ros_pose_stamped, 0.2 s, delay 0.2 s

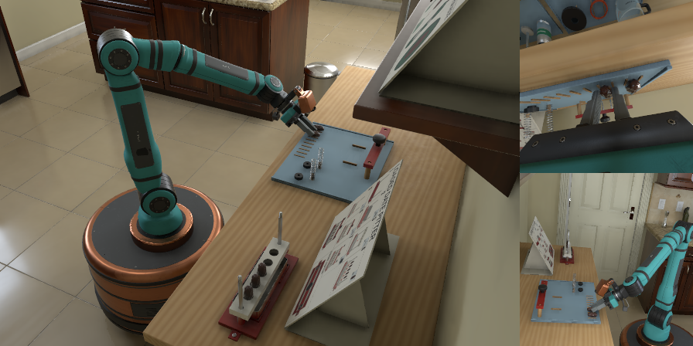R 462 452 30, 77 23 -59, -28 96 0, 21. Base. Camera 1278 -783 948, -52 60 -61, 75 66 1
pose: {position: {x: 0.4622, y: 0.4521, z: 0.0301}, orientation: {x: -0.126, y: 0.884, z: 0.064, w: 0.446}}
gripper: {position: 0.0208}
base: {forward: 0.0000, left: 0.0000, turn_left: 0.000}

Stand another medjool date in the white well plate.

pose: {position: {x: 0.4571, y: 0.4456, z: 0.0730}, orientation: {x: -0.118, y: 0.886, z: 0.069, w: 0.444}}
gripper: {position: 0.0178}
